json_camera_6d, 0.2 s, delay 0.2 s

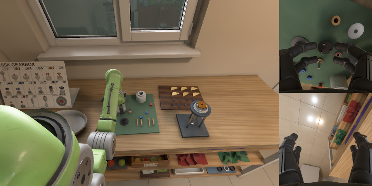R 582 284 448, 0 70 72, -38 -66 65, 126, tips 18 -74 147, 18 74 147, -18 74 147, -18 -74 147. L -121 102 825, 1 70 71, -35 -67 66, 35, tips 19 25 130, 18 -26 131, -18 -26 130, -18 25 131. Base. Head 28 46. Camera 706, 0 -70 -72
{"right": {"position": [0.582, 0.284, 0.448], "rotation": [-0.926, 0.272, -0.261, -0.377, -0.665, 0.645], "gripper": 0.126, "thumb": [0.018, -0.074, 0.147], "index": [0.018, 0.074, 0.147], "middle": [-0.018, 0.074, 0.147], "ring": [-0.018, -0.074, 0.147]}, "left": {"position": [-0.121, 0.102, 0.825], "rotation": [-0.935, 0.259, -0.241, -0.354, -0.665, 0.657], "gripper": 0.035, "thumb": [0.019, 0.025, 0.130], "index": [0.018, -0.026, 0.131], "middle": [-0.018, -0.026, 0.130], "ring": [-0.018, 0.025, 0.131]}, "base": [0.000, 0.000, 0.000], "head": [0.489, 0.799]}

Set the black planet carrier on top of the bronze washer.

{"right": {"position": [0.583, 0.284, 0.448], "rotation": [-0.926, 0.271, -0.262, -0.377, -0.665, 0.645], "gripper": 0.126, "thumb": [0.018, -0.074, 0.147], "index": [0.018, 0.074, 0.147], "middle": [-0.018, 0.074, 0.147], "ring": [-0.018, -0.074, 0.147]}, "left": {"position": [-0.122, 0.103, 0.827], "rotation": [-0.935, 0.258, -0.245, -0.356, -0.668, 0.653], "gripper": 0.035, "thumb": [0.019, 0.026, 0.130], "index": [0.018, -0.026, 0.131], "middle": [-0.018, -0.026, 0.130], "ring": [-0.018, 0.026, 0.131]}, "base": [0.000, 0.000, 0.000], "head": [0.489, 0.799]}
